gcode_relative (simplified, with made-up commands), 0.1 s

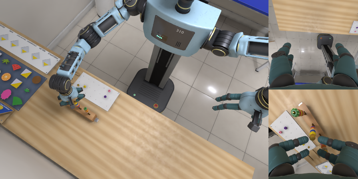R 581 -314 171, 0 0 -100, 80 -60 0, 19, tips 19 -18 109, 19 18 109, -19 17 109, -19 -18 109. L 404 341 518, 0 0 -100, 0 -100 0, 112, tips 19 66 131, 19 -66 131, -19 -66 131, -19 66 131. Base. Camera 716 68 1078, -36 -12 -93, -47 88 6

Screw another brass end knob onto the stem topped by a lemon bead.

T1 G91 G1 X3.3 Y-0.8 Z-0.6 A-0.1 B0.2 C12.4 S18.8
